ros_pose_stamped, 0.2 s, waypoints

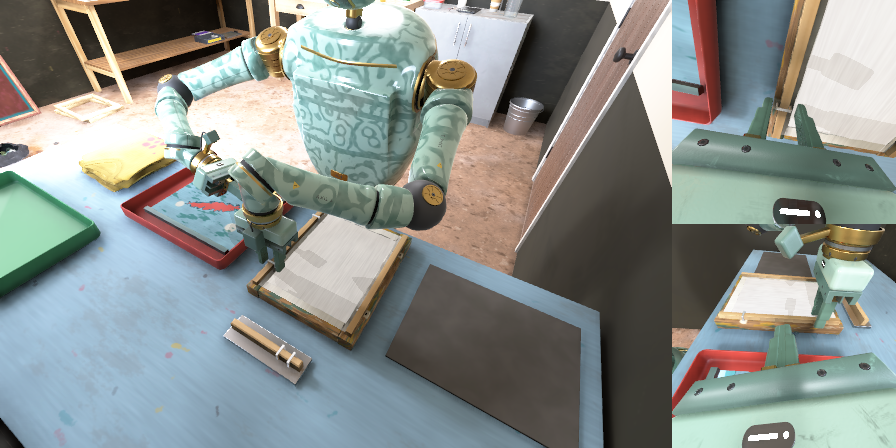R 477 -39 901, 0 94 -34, 96 10 28, 0. L 558 69 844, 1 0 -100, -1 100 0, 32. Base. Camera 861 386 1349, -64 -35 -68, -51 86 3
right_pose: {position: {x: 0.4774, y: -0.0388, z: 0.9007}, orientation: {x: -0.486, y: -0.658, z: -0.464, w: 0.341}}
right_gripper: {position: 0.0000}
left_pose: {position: {x: 0.5576, y: 0.0694, z: 0.8438}, orientation: {x: -0.007, y: 1.000, z: 0.001, w: 0.003}}
left_gripper: {position: 0.0321}
base: {forward: 0.0000, left: 0.0000, turn_left: 0.000}

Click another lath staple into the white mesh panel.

right_pose: {position: {x: 0.4771, y: -0.0387, z: 0.9006}, orientation: {x: -0.486, y: -0.658, z: -0.463, w: 0.341}}
left_pose: {position: {x: 0.5573, y: 0.0695, z: 0.8432}, orientation: {x: -0.007, y: 1.000, z: 0.003, w: 0.001}}
left_gripper: {position: 0.0326}
base: {forward: 0.0000, left: 0.0001, turn_left: 0.000}
